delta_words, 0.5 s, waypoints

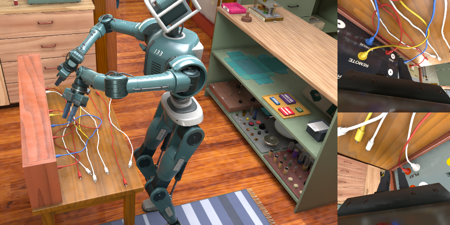R -519 1026 1650, -55 82 13, -23 0 -97, 21. L -384 981 1286, -33 82 -46, 81 0 -59, 25. Base. Camera 1979, 4 58 81, 100 -7 0

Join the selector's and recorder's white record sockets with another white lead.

R right 38 down 8 away 14 cw 34 L right 106 down 37 near 162 ccw 32 B500500500
